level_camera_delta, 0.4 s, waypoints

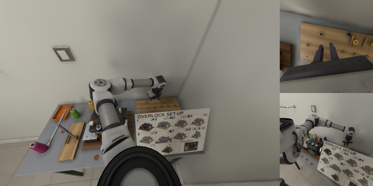R 103 617 526, -12 97 20, 86 0 51, 21. Base. Camera 715, 0 72 69, 100 0 0

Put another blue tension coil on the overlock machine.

R578533561501497500500
